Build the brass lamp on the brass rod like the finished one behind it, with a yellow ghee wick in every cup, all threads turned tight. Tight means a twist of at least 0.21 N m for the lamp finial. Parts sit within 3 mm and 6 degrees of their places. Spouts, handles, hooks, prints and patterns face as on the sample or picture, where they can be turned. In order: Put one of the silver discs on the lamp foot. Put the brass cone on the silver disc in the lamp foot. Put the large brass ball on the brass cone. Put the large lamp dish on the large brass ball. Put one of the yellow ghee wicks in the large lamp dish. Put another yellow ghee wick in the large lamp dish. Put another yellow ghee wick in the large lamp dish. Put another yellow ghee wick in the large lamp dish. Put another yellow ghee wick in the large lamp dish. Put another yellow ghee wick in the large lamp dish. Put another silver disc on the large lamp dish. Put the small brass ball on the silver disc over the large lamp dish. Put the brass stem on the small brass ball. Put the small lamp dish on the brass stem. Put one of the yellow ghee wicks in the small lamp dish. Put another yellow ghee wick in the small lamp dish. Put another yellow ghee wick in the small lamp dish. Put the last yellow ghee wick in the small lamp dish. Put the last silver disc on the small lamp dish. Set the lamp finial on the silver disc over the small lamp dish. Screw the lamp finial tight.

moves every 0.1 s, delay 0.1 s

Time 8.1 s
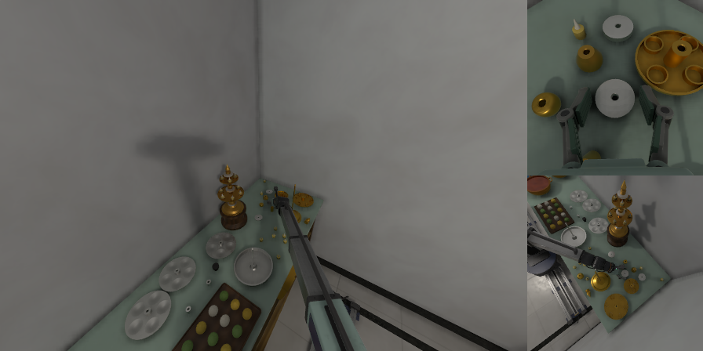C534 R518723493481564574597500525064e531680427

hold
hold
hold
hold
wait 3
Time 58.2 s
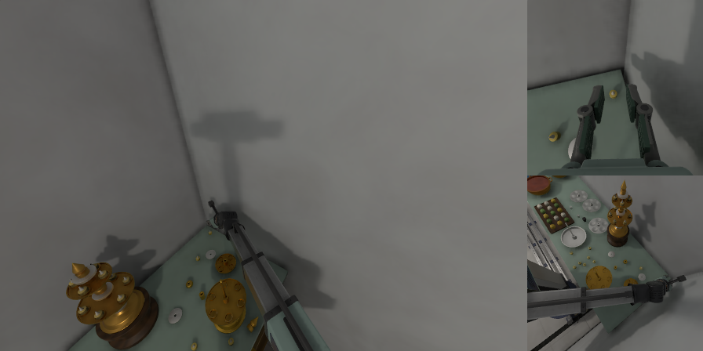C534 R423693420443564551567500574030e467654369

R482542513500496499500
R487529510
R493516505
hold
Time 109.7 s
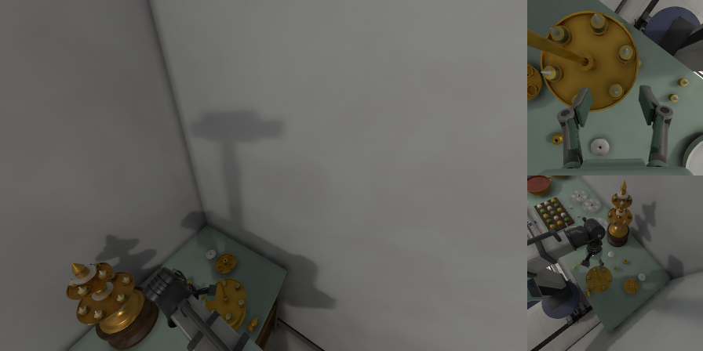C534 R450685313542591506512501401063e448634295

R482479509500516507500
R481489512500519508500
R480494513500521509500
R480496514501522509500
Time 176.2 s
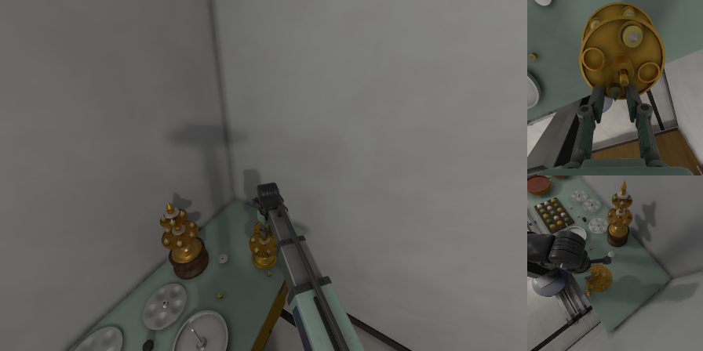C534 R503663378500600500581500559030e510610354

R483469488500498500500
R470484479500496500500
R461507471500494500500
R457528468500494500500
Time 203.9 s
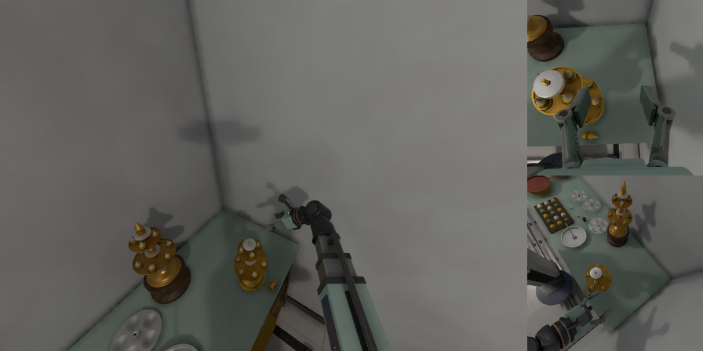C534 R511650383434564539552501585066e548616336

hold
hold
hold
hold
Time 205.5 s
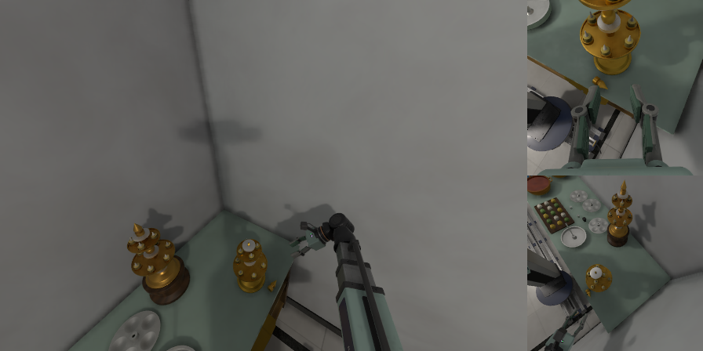C534 R534675361428570495493499600040e570636340

R497535481500476497500
R491535483500476497500
R483535485501476497500
R478536487501477497500
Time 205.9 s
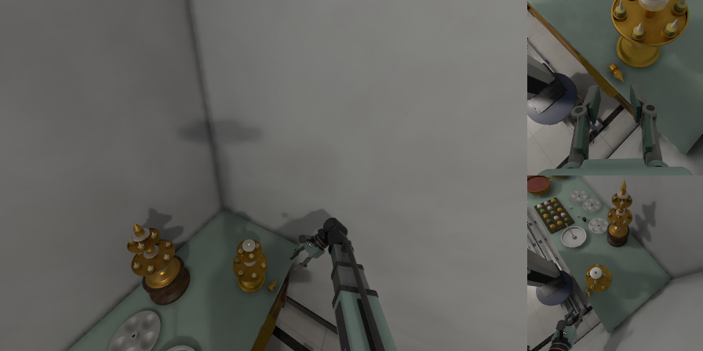C534 R533686355434572478468500595040e567642343

R470536489501477497500
R465536491501477497500
R460536492502477497500
R460534493502478498500
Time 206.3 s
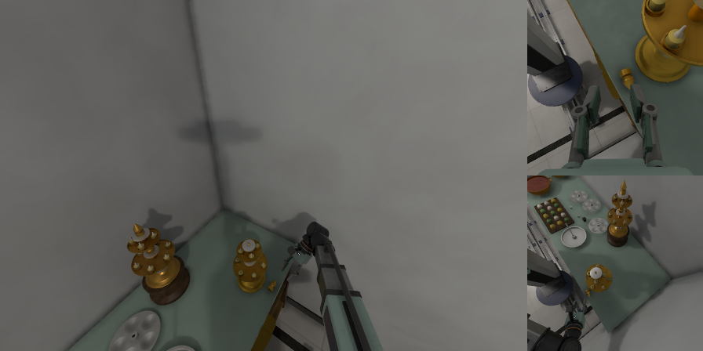C534 R524699351445574461442500582040e554652348

R466528495502482498500
R475520497501487499500
R486511498501493499500
hold
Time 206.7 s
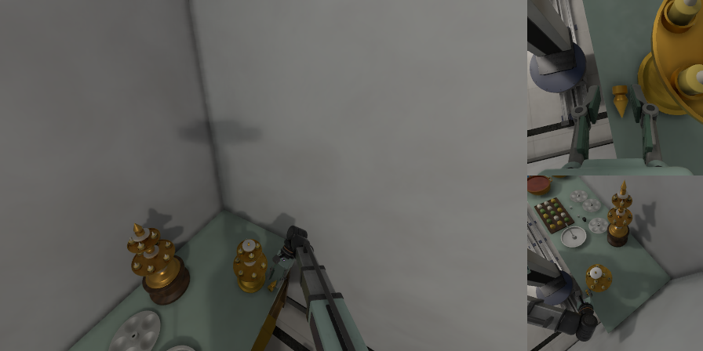C534 R512709349458576451425500566040e538660352

hold
R500500500500500500500
hold
R500501500
R499507500
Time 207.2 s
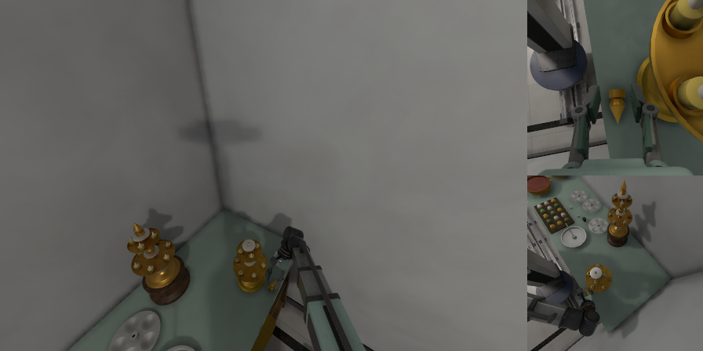C534 R510710349459577451423500564040e536661352

R498515501
R498522501
R499525501
R500522500
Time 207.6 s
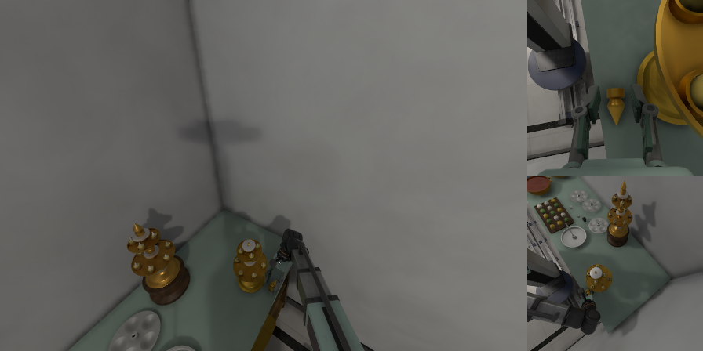C534 R509717349459577450423500564040e535667353

R500518500
R500511500
hold
R500501500
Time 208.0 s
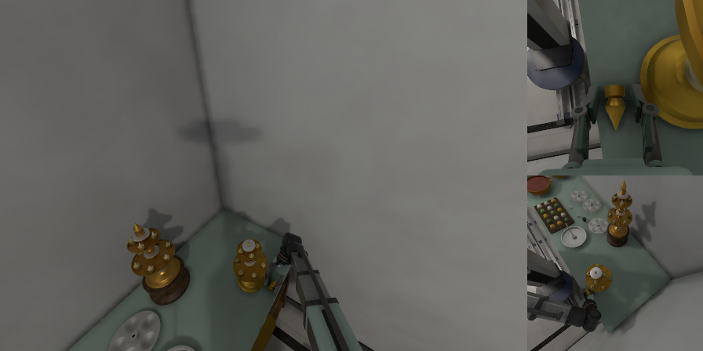C534 R509722349459577451423500564040e535670353

hold
hold
R500500500500499500460
hold
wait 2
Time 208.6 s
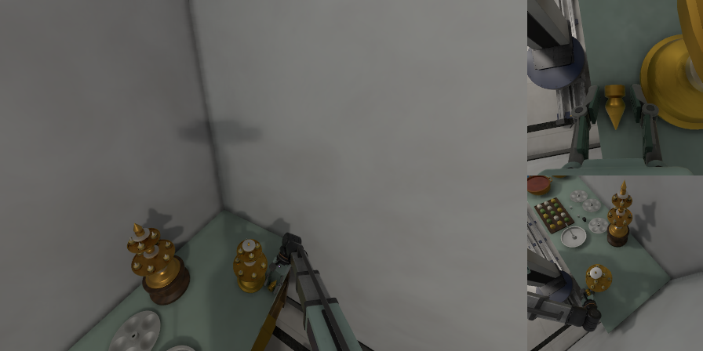C534 R509722349459577450423500563037e535671353

hold
hold
R500495500
R500486500
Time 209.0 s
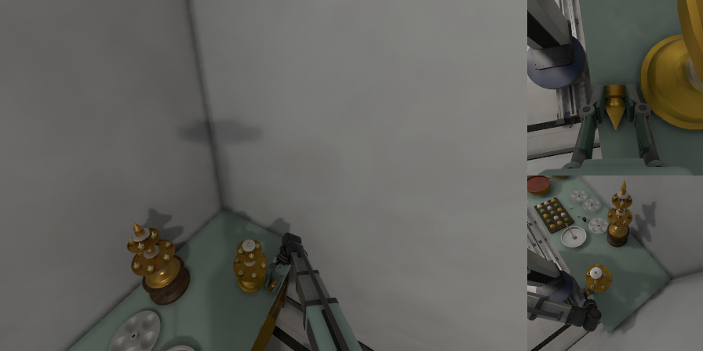C534 R509722349459577450423500563026e535670353

R499472497
R498459492
R495452480
R492451467
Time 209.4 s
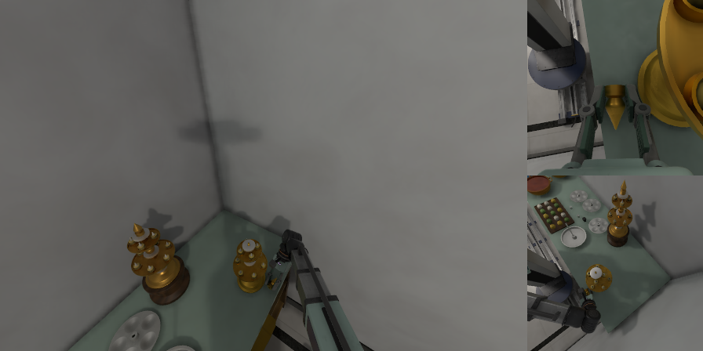C534 R509714348460577450423500563026e535664352

R488452457501501500500
R486453454502500499500
R484452458505500496500
R483451466509500492500
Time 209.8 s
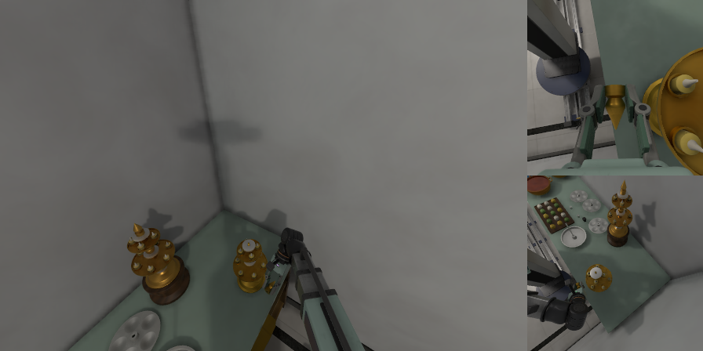C534 R505694333460578452423500564026e530644333

R483454478513500489500
R484459490516500487500
R485465500517500486500
R487470507518500486500
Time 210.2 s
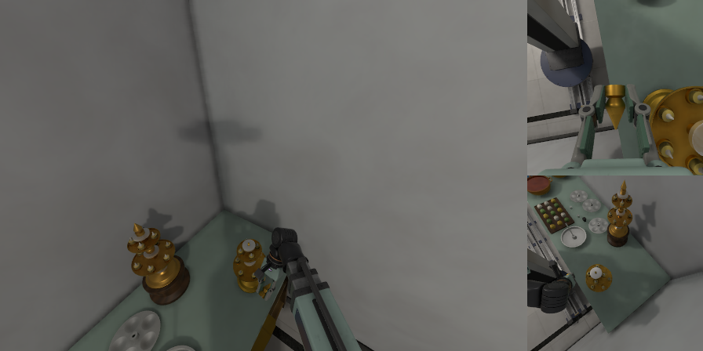C534 R499678326472590466423500563026e520626320

R488473512518500485500
R489476515518500485500
R490478517518500485500
R490480519518500486500
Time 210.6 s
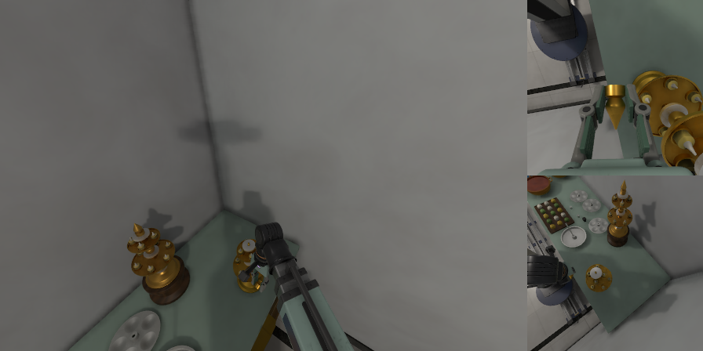C534 R495670329488598484423500563026e512617315

R491480521518500486500
R491481522518500485500
R492482523518500485500
R492483524519500485500
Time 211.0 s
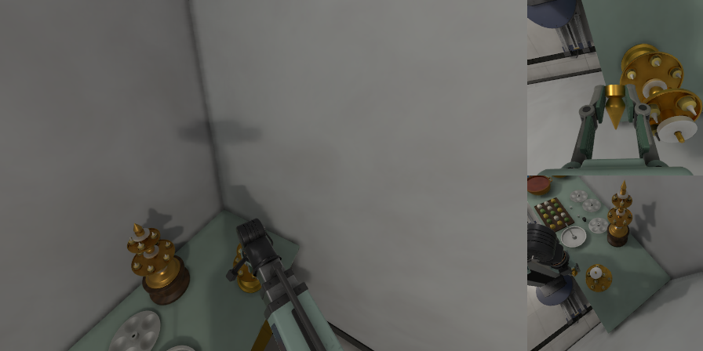C534 R492663336505600506423500564026e501611311

R492483524519500485500
R491482524519500485500
R491482524518500485500
R491482525518500485500
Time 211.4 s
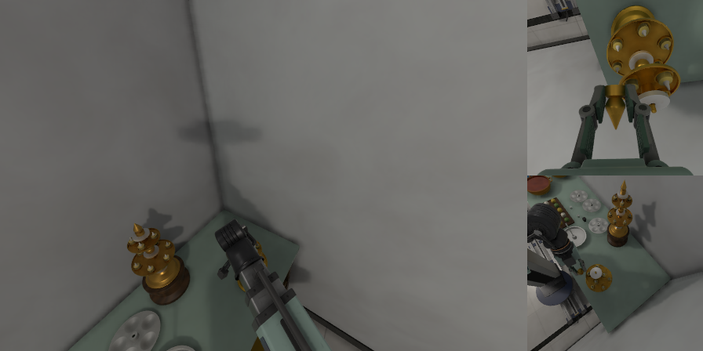C534 R489656346526592531423500564026e487609308

R492483524518500485500
R491482524518500485500
R492483522517500486500
R492484521516500487500
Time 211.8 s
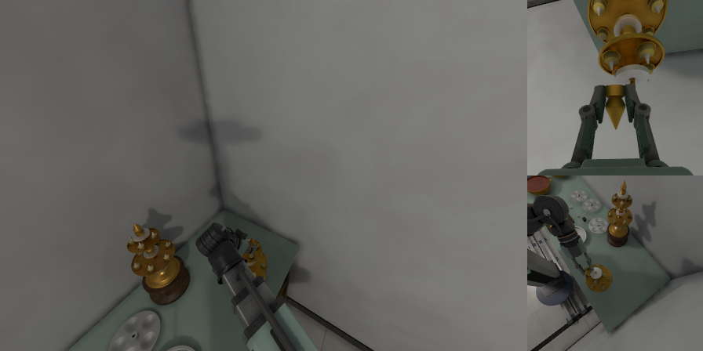C534 R486650354541577549423500564026e477611307

R494488515512500490500
R497493508507500494500
hold
hold
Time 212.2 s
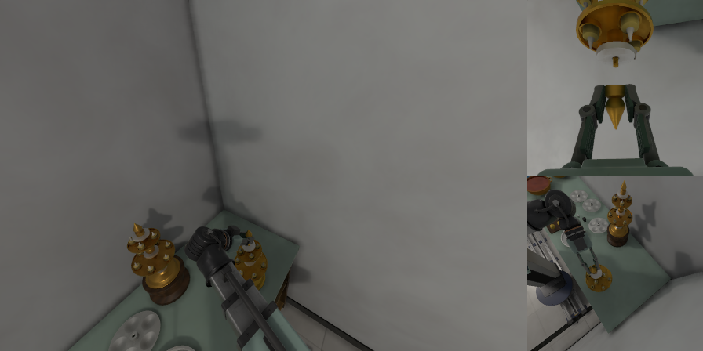C534 R484646359549564559423500564026e473613308

R500500500
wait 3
R500502500
R500505500
R500506500
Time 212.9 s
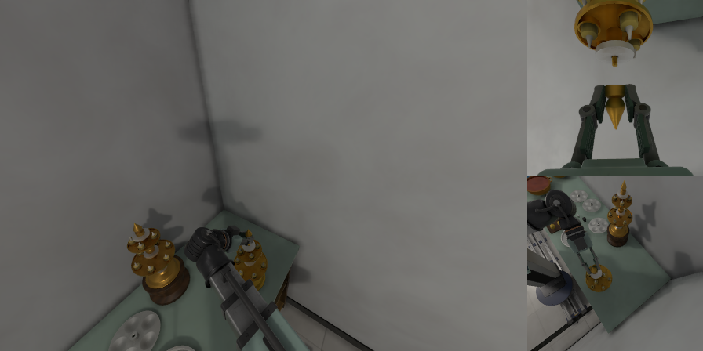C534 R484647359549564559423500564026e473614308

R500506500
R500506500
R499507500
R499507500
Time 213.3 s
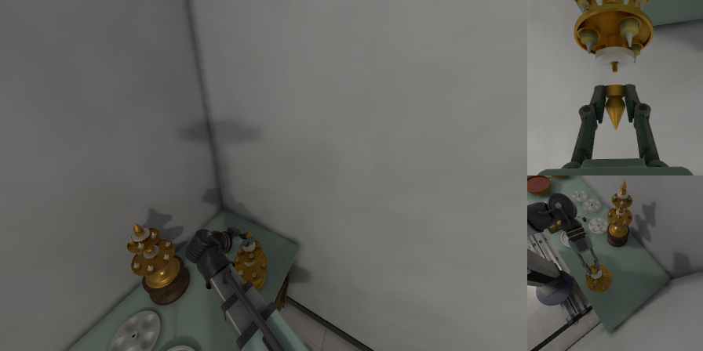C534 R484649359549564559423500564026e473615308

R499506499
R500506499
R500506500
R500506500
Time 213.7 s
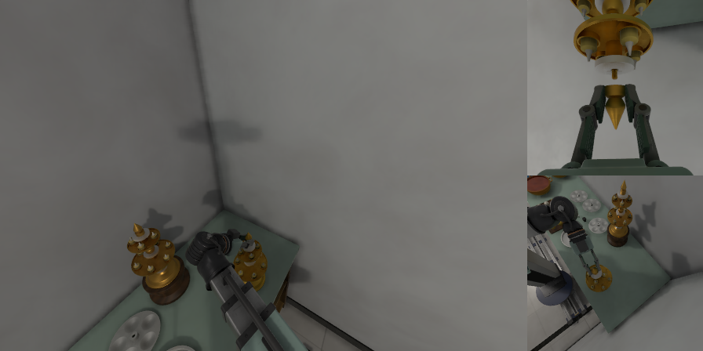C534 R484651359549564559423500564026e473618307

R500506500
R500507500
R500507500
R500506500
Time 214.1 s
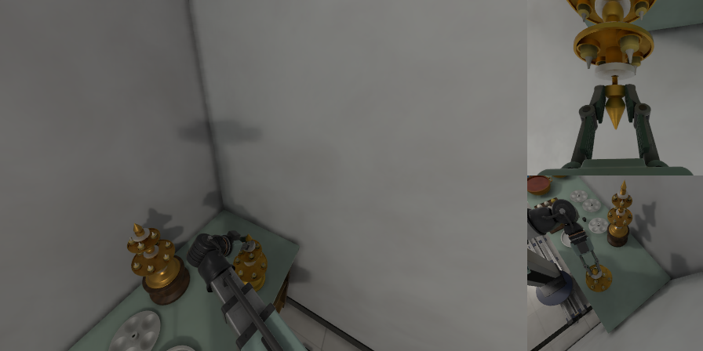C534 R484653359549564559423500564026e473619307

R500507500
hold
hold
hold
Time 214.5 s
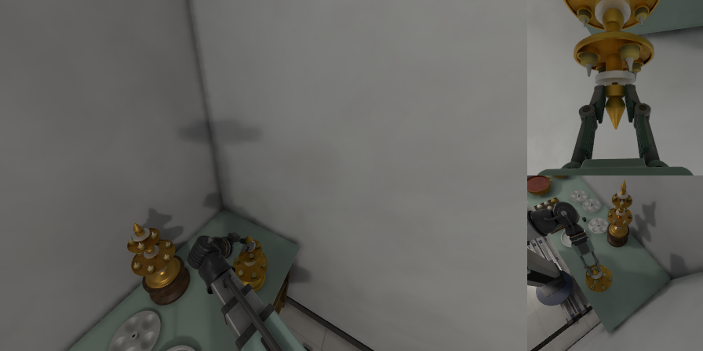C534 R483655359549564559423500564026e473621307

R501500501
hold
R501500501500500500514
hold
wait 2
